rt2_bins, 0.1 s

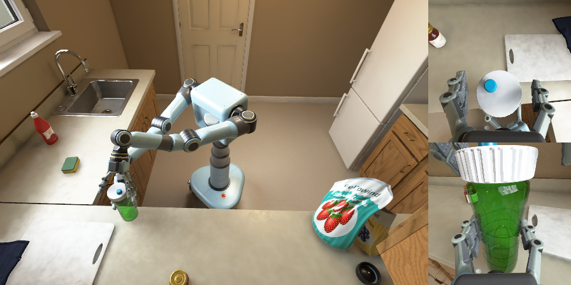R 771 175 106, 44 89 -13, 90 -44 1, 68. L 781 178 204, 55 43 -72, 62 -78 1, 104. Camera 824 788 973, -49 -51 -71, -73 69 1

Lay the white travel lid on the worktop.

0 128 128 128 128 128 128 121 129 126 128 128 127 97 1
